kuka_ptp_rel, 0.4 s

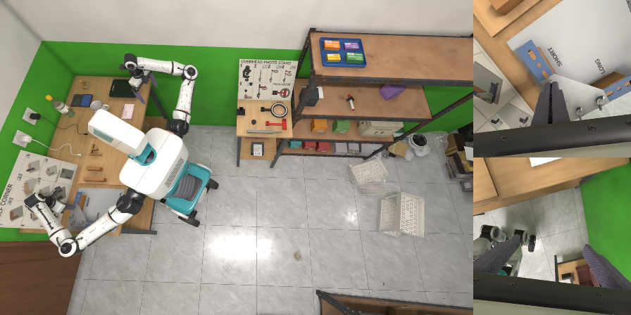R joints 147 71 -114 106 -64 114 -143, 349 -381 296, 0 0 -100, 0 -100 0, 128. L joints 78 66 -72 91 85 -97 -68, 473 415 86, 0 0 -100, -100 2 0, 3. Torso joints 288. Base. Camera -484 158 1425, 14 -32 -94, -91 -42 1

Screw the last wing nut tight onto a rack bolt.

L: PTP_REL {A1 0.55, A2 -0.07, A3 -0.81, A4 -0.16, A5 0.20, A6 0.13, A7 -48.07}
L: GRIP(0.0)
